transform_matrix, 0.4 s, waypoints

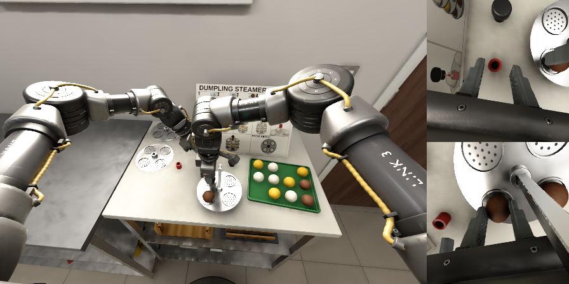R 487 54 50, 0 0 -100, -100 -1 0, 32. L 594 83 63, -7 -57 -82, -99 12 1, 38. Base. Camera 131 8 584, 71 7 -70, 9 -100 0
right matrix: 0.014 -1.000 0.005 0.487 -1.000 -0.014 -0.005 0.054 0.005 -0.005 -1.000 0.050; gripper: 0.032
left matrix: -0.095 -0.993 -0.072 0.594 -0.814 0.119 -0.568 0.083 0.573 0.005 -0.820 0.063; gripper: 0.038
base: 0.000 0.000 0.000

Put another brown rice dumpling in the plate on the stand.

right matrix: 0.014 -1.000 0.006 0.488 -1.000 -0.014 -0.005 0.057 0.005 -0.006 -1.000 0.051; gripper: 0.031
left matrix: -0.095 -0.993 -0.073 0.594 -0.814 0.119 -0.568 0.083 0.573 0.005 -0.820 0.063
